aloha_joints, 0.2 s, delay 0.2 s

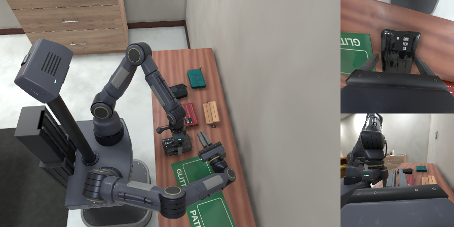R joints 14 65 26 66 47 89 62, 525 6 152, -37 92 12, 93 37 0, 8. L joints -4 37 26 108 -36 48 -119, 418 28 30, 3 -16 -99, -15 97 -17, 104. Torso joints 464. Base. Camera 324 -551 1210, 5 54 -84, 100 -9 1
[-0.074, 0.645, 0.457, 1.879, -0.626, 0.833, -2.072, 0.94, 0.253, 1.135, 0.454, 1.151, 0.823, 1.555, 1.078, 0.08, 0.464, 0.000, 0.000, 0.000]

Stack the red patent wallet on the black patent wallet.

[-0.066, 0.533, 0.451, 1.833, -0.543, 0.942, -1.970, 0.98, 0.253, 1.135, 0.454, 1.151, 0.823, 1.555, 1.078, 0.08, 0.464, 0.000, 0.000, 0.000]
